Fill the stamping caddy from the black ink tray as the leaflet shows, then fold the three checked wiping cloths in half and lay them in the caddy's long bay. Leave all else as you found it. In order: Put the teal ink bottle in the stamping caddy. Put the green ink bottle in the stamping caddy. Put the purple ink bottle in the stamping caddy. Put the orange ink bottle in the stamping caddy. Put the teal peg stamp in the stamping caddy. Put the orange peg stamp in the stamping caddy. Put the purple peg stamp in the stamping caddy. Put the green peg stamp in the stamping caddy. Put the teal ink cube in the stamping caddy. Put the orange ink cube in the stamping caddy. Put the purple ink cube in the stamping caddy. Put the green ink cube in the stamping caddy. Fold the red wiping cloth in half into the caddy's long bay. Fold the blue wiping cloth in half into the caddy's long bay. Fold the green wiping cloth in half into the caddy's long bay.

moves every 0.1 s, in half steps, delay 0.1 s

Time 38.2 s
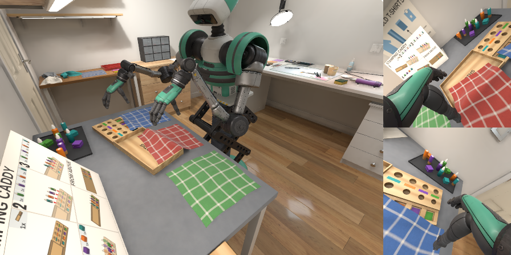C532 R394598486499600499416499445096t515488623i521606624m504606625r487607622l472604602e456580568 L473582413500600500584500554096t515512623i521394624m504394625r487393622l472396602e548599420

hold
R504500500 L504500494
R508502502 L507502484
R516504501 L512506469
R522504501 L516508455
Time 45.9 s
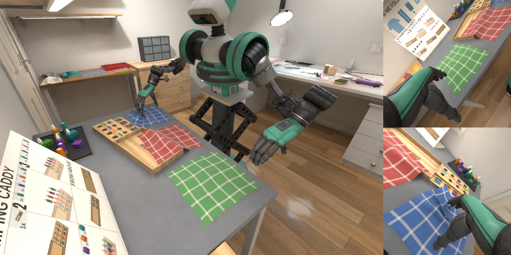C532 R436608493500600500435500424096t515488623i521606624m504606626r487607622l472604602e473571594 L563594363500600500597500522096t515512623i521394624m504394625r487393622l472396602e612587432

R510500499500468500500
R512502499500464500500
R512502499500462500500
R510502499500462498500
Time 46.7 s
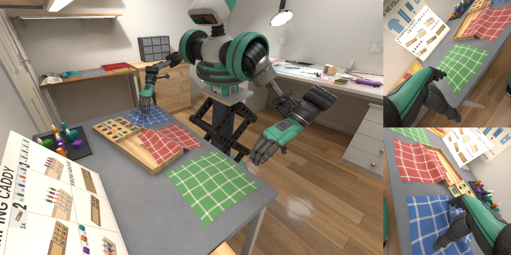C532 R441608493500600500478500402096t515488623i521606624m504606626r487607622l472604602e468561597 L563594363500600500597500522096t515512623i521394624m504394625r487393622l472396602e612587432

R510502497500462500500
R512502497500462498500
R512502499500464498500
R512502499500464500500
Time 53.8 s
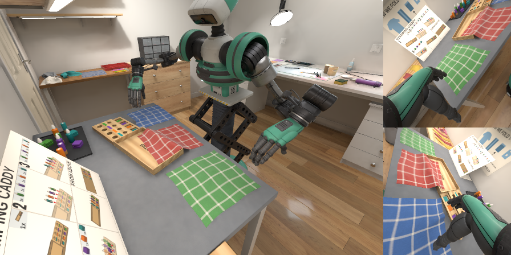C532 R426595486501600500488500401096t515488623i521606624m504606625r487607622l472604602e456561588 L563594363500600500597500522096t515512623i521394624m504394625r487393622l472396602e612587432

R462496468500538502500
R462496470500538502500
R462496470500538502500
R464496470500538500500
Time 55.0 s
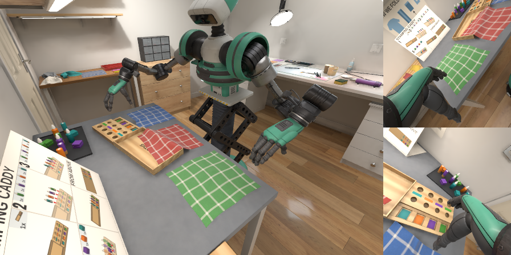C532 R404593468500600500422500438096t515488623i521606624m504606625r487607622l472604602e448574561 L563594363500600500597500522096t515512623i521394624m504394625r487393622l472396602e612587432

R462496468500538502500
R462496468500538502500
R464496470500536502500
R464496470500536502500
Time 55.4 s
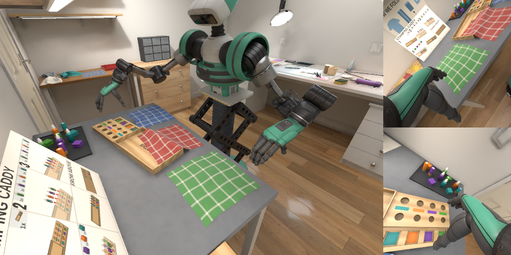C532 R395592462500600499408500462096t515488623i521606624m504606625r487607622l472604602e445575549 L563594363500600500597500522096t515512623i521394624m504394625r487393622l472396602e612587432

R466496472500534502500
R468496474500532500500
R475496479502526500500
R479496483500522502500
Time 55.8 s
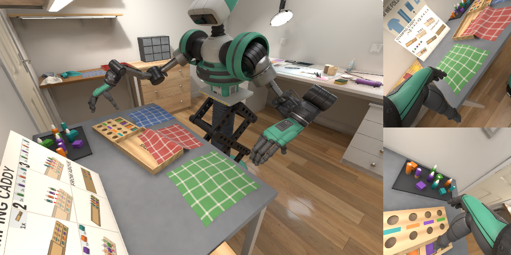C532 R388592456501600499401501485096t515488623i521606624m504606625r487607622l472604602e444573536 L563594363500600500597500522096t515512623i521394624m504394625r487393622l472396602e612587432

R485498487500516502500
R491500490500510500500
R496498496
hold
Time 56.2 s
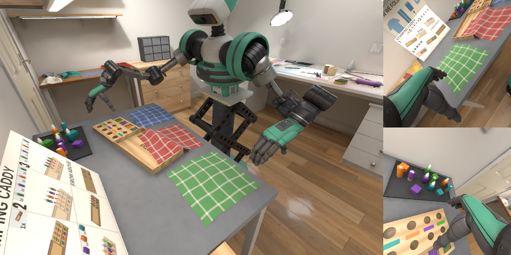C532 R386591453500600500400500495096t515488623i521606624m504606625r487607622l472604602e443571529 L563594363500600500597500522096t515512623i521394624m504394625r487393622l472396602e612587432

hold
hold
R500502500
L500496500
R500502500e502488504 L500488500e502488502
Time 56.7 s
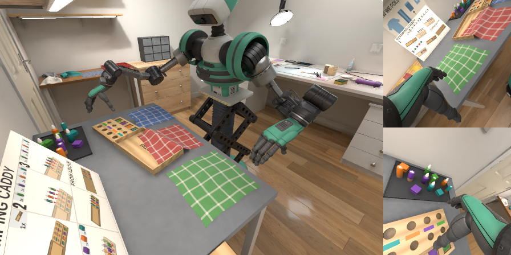C532 R385591454500600500400500495096t515488623i521606624m504606625r487607622l472604602e443571529 L563594363500600500597500523096t515512623i521394624m504394625r487393622l472396602e612587432

Re506480506 L500480500e504480502
Re510474505 L502474502e504472502
R502504502e514476503 L502470502e504470502
R500502500e516470503 L500464500e506464502
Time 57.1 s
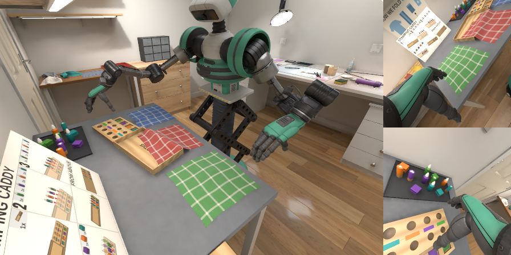C532 R385591454500600500400500495096t515488623i521606624m504606625r487607622l472604602e445566530 L563589363500600500597500522096t515512623i521394624m504394625r487393622l472396602e613582432

Re516468503 L500460500e506460502
Re516466503 L500460500e506458502
Re516464503 L500458500e506458502
R502500502e516462501 L500458500e504456502
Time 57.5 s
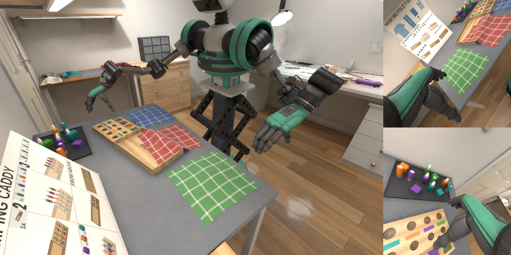C532 R385592453500600500400500495096t515488623i521606624m504606625r487607622l472604602e448559530 L563580363500600500597500522096t515512623i521394624m504394625r487393622l472396602e614573432

Re516464501 L500460500e504458502
Re514466499 L500464500e504462502
R500500500e512472499 L500468500e504466502
Re510476499 L500472500e504472500
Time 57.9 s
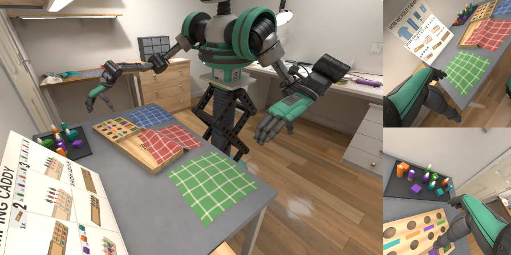C532 R386592454500600500400500495096t515488623i521606624m504606625r487607622l472604602e451553530 L563573363500600500597500523096t515512623i521394624m504394625r487393622l472396602e615567432

Re508482500 L500478500e502478500
R500498500 L500484500e502486500
Le502492500
hold
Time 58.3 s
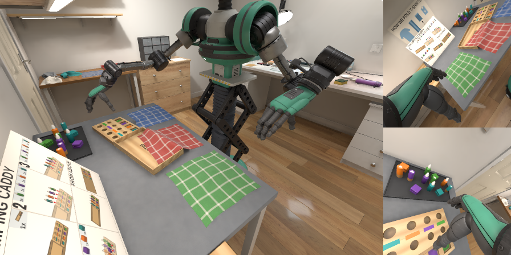C532 R385591454500600500400500495096t515488623i521606624m504606625r487607622l472604602e452549530 L563569363500600500597500523096t515512623i521394624m504394625r487393622l472396602e615562432

hold
R500498500
R498498504
R498498506 B500500502
R499498510500502500500 B500500504
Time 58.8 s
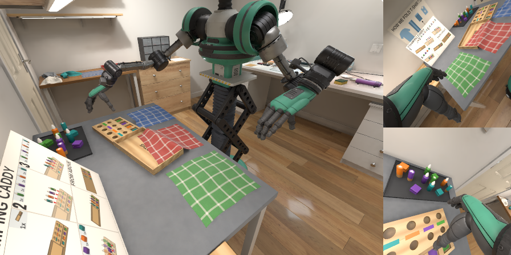C532 R385591454500600500400500495096t515488623i521606624m504606625r487607622l472604602e452549530 L563569363500600500597500523096t515512623i521394624m504394625r487393622l472396602e615561432

R497498514 B501500507
R495498520500504500500 B501500508
R495500524500504500500 B501500510
R496500530500506500500 B501500512
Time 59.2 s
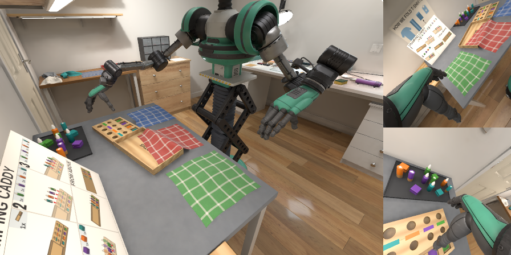C532 R385591454500600500400500495096t515488623i521606624m504606625r487607622l472604602e451550530 L566569363500600500597500524096t515512623i521394624m504394625r487393622l472396602e616561433

R494498534500506500500 B502500514
R492498537500506500500 B502500515
R492500539500506500500 B502500517
R490500543500508500500 B502500518
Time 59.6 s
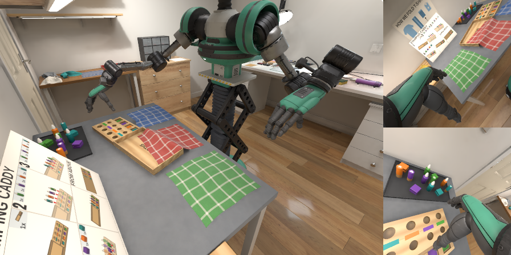C532 R385591454500600499400500495096t515488623i521606624m504606625r487607622l472604602e449551532 L571569364500600500596500529096t515512623i521394624m504394625r487393622l472396602e619561436

R491498547500508500500 B502500520
R493498550500508500500 B502500521
R491498553500510500500 B502500522
R489500555502510500500 B503500523
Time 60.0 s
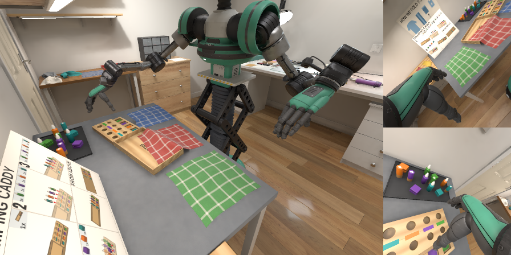C532 R385591454500600499400500495096t515488623i521606624m504606625r487607622l472604602e446552534 L579569365500600500594500535096t515512623i521394624m504394625r487393622l472396602e622561440

R489500555502510500500e494494542 B503500524
R489498557500510500500 B503500524
R489500559500510500500 B502500525
R489500561500510500500 B502500526
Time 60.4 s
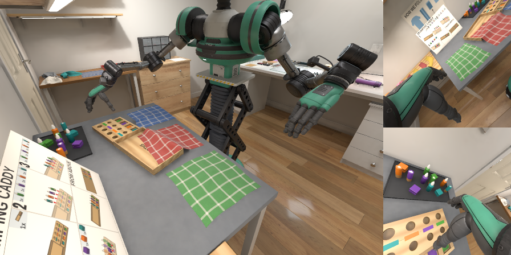C532 R385591454500600500400500495096t515488623i521606624m504606625r487607622l472604602e443551535 L586569367500600500592500540096t515512623i521394624m504394625r487393622l472396602e624561443

R489498561500510500500 B503500526
R487498561500510500500 B503500525
R487500557502510498500 B503500525
R489500557502510498500 B503500525
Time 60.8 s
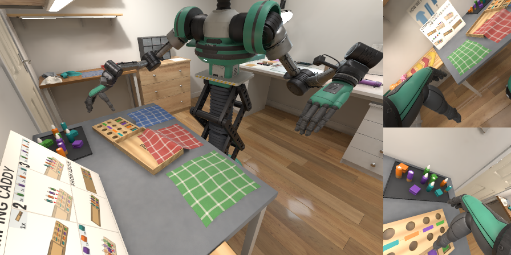C532 R385591454500600500400500495096t515488623i521606624m504606625r487607622l472604602e439551537 L596569370500600500588500548096t515512623i521394624m504394625r487393622l472396602e628561450

R489498559500510500500 B503500524
R489500557500510500500 B502500523
R491498553500508500500 B502500523
R491498551500508500500 B502500522
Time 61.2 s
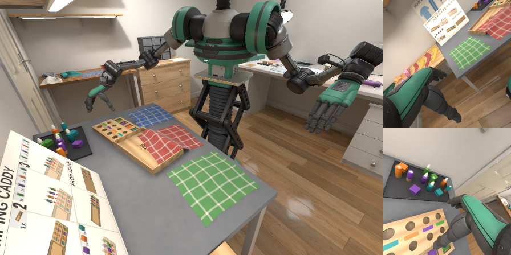C532 R385591454500600500400500495096t515488623i521606624m504606625r487607622l472604602e436549538 L603569373500600500585500553096t515512623i521394624m504394625r487393622l472396602e630561454

R491500549500508500500 B502500521
R490500545502508500500 B502500520
R492500542502508500500 B502500518
R492498539500506500500 B502500516
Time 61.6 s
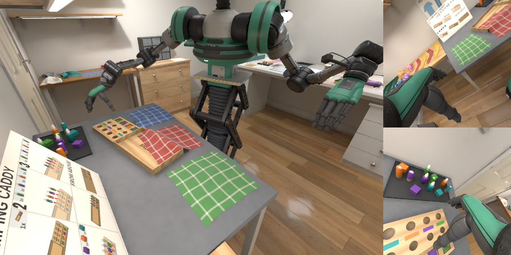C532 R386591453500600500400500495096t515488623i521606624m504606625r487607622l472604602e433547538 L610569376500600500581500558096t515512623i521394624m504394625r487393622l472396602e632561459

R492500537500506500500e496478530 B502500515
R494498530500506500500 B502500514
R495500526 B501500512
R495500522500504498500 B501500510
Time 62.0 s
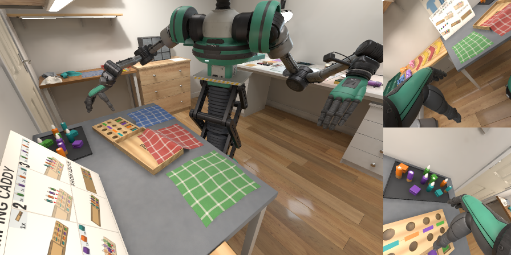C532 R386591453500600500400500495096t515488623i521606624m504606625r487607622l472604602e429542539 L615569379500600500579500562096t515512623i521394624m504394625r487393622l472396602e633561463

R495498518 B501500508
R497498512500502500500 B501500506
R498500508
B500500501
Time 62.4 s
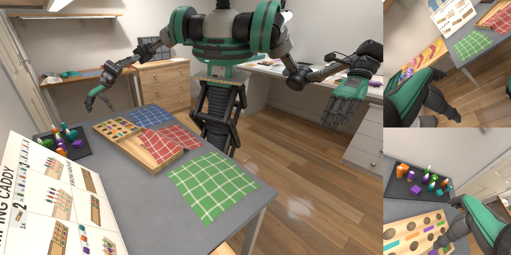C532 R385591453500600499400500494096t515488623i521606624m504606625r487607622l472604602e428541539 L617569380500600500578500563096t515512623i521394624m504394625r487393622l472396602e634561464

hold
hold
hold
Re504508500
Re518532497
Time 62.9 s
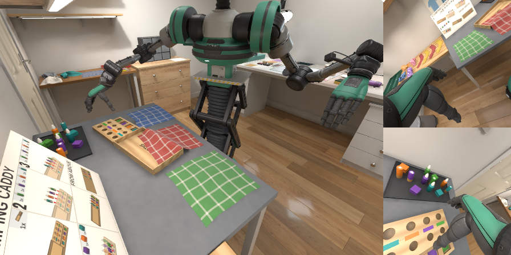C532 R386591453500600499400500494096t515488623i521606624m504606625r487607622l472604602e428540539 L617569380500600500578500563096t515512623i521394624m504394625r487393622l472396602e634561465

Re532552492
Re539562488
Re543562482
R502502500e547562477
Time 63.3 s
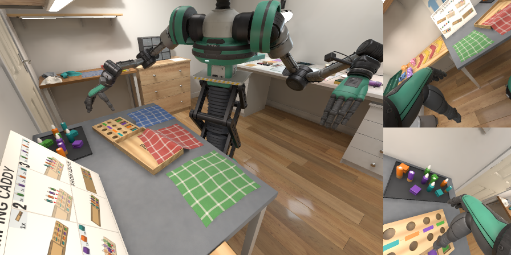C532 R385591453500600499400500494096t515488623i521606624m504606625r487607622l472604602e434549538 L617569380500600500578500563096t515512623i521394624m504394625r487393622l472396602e634561465

Re549560473
Re550556469
Re537538476
hold
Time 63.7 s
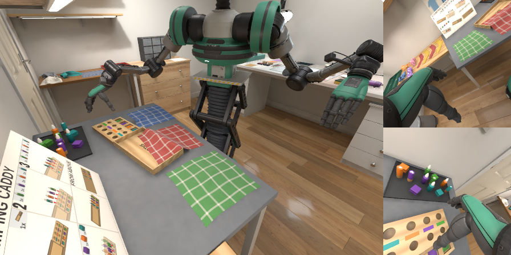C532 R385591453500600499400500494096t515488623i521606624m504606625r487607622l472604602e444562533 L617569380500600500578500563096t515512623i521394624m504394625r487393622l472396602e634561464

hold
hold
R500500502
R498500506 B500500502
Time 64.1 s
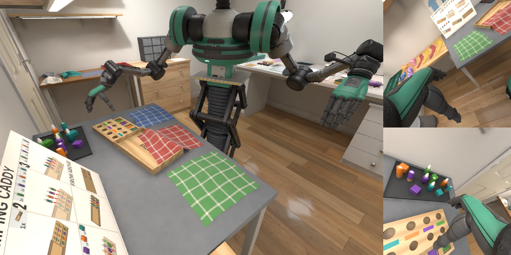C532 R385591453500600499400500494096t515488623i521606624m504606625r487607622l472604602e446563531 L617569380500600500578500563096t515512623i521394624m504394625r487393622l472396602e634561464

R497500512500502500500 B501500505
R497500518500504500500 B501500508
R495500522500504500500 B501500510
R496498528500504500500 B501500512
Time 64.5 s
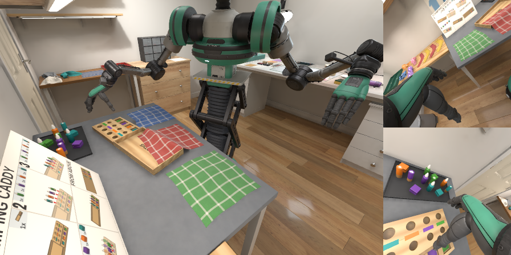C532 R385591453500600499400500494096t515488623i521606624m504606625r487607622l472604602e445563532 L619569381500600500576500565096t515512623i521394624m504394625r487393622l472396602e634561466

R496498534500506500500 B502500514
R494498536500508500500 B502500515
R492500539500506500500 B502499516
R492500540502506500500 B502499517
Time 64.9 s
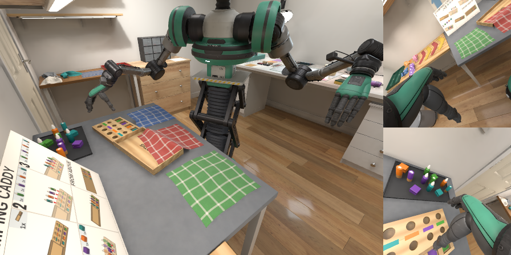C532 R386591454500600499400500494096t515488623i521606624m504606625r487607622l472604602e445563532 L624569384500600500573500568096t515512623i521394624m504394625r487393622l472396602e635561469

R492500542502508500500 B502500518
R492500540500508500500 B502500518
R494500538500506500500 B502500517
R494498536500506500500 B502500516
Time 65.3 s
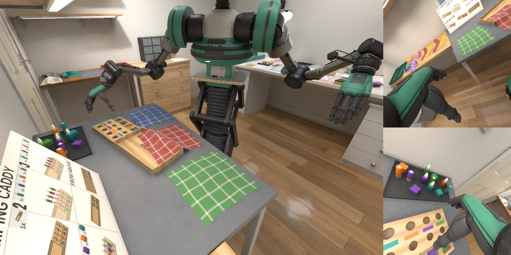C532 R386591453500600499400500494096t515488623i521606624m504606625r487607622l472604602e445563532 L629569388500600500570500572096t515512623i521394624m504394625r487393622l472396602e635561474

R492500535500506500500 B502500515
R494500530500506500500 B501499513
R495500526 B501500511
R497500522502504500500 B501500509
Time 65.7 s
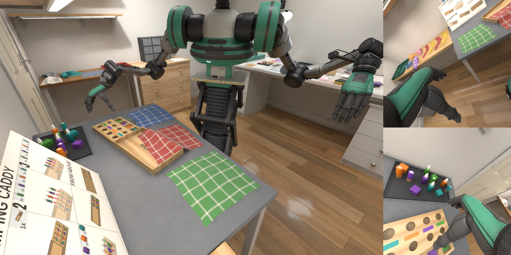C532 R385591453500600499400500494096t515488623i521606624m504606625r487607622l472604602e445563532 L632569390500600500567500574096t515512623i521394624m504394625r487393622l472396602e636561476

R497498514 B501500507
R498500506500502500500
hold
R500500502
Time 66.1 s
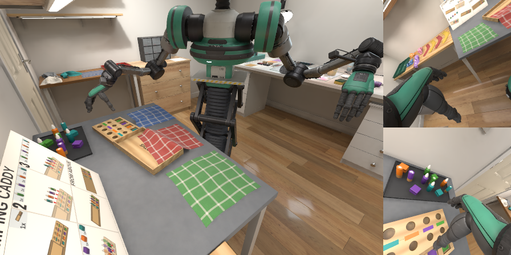C532 R385591453500600499400500494096t515488623i521606624m504606625r487607622l472604602e445563532 L633569392500600500566500575096t515512623i521394624m504394625r487393622l472396602e636561478

hold
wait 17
R498500502 B500500501
R498500508500502500500 B500500503
R497500514 B500500506
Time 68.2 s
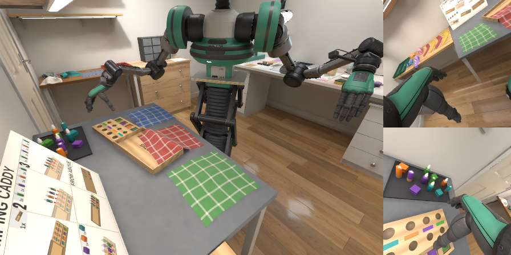C532 R385591453500600499400500494096t515488623i521606624m504606625r487607622l472604602e445563532 L633569392500600500566500575096t515512623i521394624m504394625r487393622l472396602e636561478

R495500518500504500500 B500501508
R493500522500504500500 B499501510
R491498527500506500500 B499501513
R490498533500506500500 B499501515
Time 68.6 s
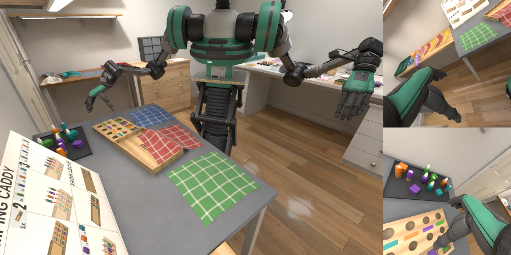C532 R385591454500600499400500495096t515488623i521606624m504606625r487607622l472604602e446563532 L636569394500600500564500577096t515512623i521394624m504394625r487393622l472396602e637561481

R488500539500506500500 B500501517
R486500541500508500500 B499501519
R486500543502508500500 B499501521
R485500547502508500500 B499501522
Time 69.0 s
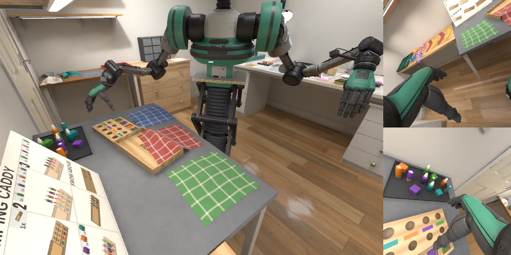C532 R385591454500600499400500495096t515488623i521606624m504606625r487607622l472604602e447563532 L642569400500600500560500580096t515512623i521394624m504394625r487393622l472396602e638561487

R485498551500510500500 B499501523
R483500551500510500500 B499502524
R483498553500510500500e516494529 B499502525
R485498553500510502500 B499502525
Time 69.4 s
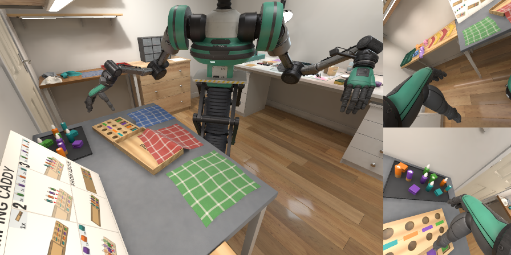C532 R385591454500600499400500494096t515488623i521606624m504606625r487607622l472604602e449562531 L649569407500600500555500584096t515512623i521394624m504394625r487393622l472396602e639561493

R485500551500510500500 B499501525
R483500551502510500500 B499501524
R483500551502510500500 B499501524
R485500549500510500500 B499502523
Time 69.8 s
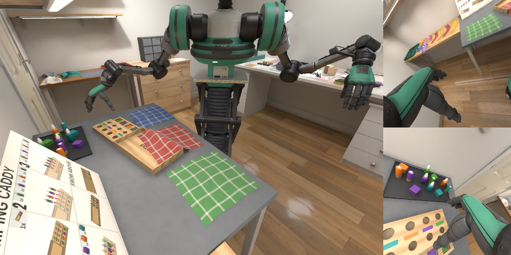C532 R385591454500600499400500494096t515488623i521606624m504606625r487607622l472604602e450562530 L655569414500600500549500587096t515512623i521394624m504394625r487393622l472396602e639561499

R488500545500508500500 B499502522
R488498541500508500500 B499501520
R486498539500508502500 B499501518
R486500537500508500500e509494520 B499501517
